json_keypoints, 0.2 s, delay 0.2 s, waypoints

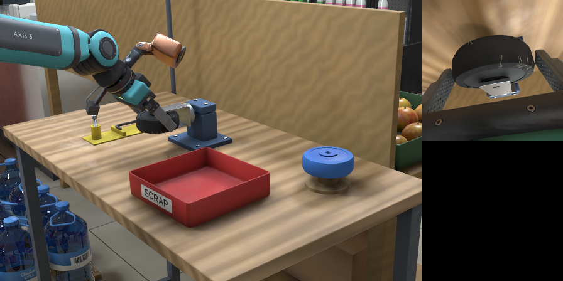R 490 304 85, 57 24 -78, -39 92 0, 110. Camera 330 -959 481, 21 92 -34, 97 -23 -4
{"arm": {"points": [420.8, 275.7, 178.6, 514.6, 244.5, 84.5, 464.4, 364.4, 84.5]}}

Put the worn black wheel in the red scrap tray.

{"arm": {"points": [424.8, 277.0, 174.1, 518.8, 247.0, 79.9, 466.9, 366.2, 79.8]}}
